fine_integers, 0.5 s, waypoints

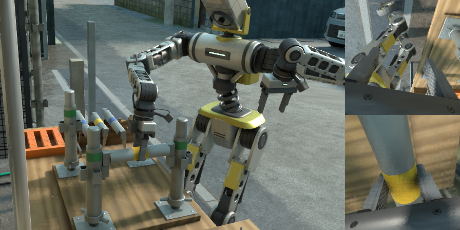R 561 23 263, 17 5 -98, 42 90 12, 42. L 248 317 432, -14 -22 -97, 84 -54 0, 70. Base. Camera 1379 800 814, -74 -58 -34, -64 77 6
56145,2317,26255,6533,29066,1246,4186,24823,31683,43213,26335,14304,-3430,6981,0,0,0

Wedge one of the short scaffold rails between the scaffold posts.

56058,2236,25952,6561,29105,1172,6377,24831,31701,43186,26333,14305,-3435,6981,2,-1,-3
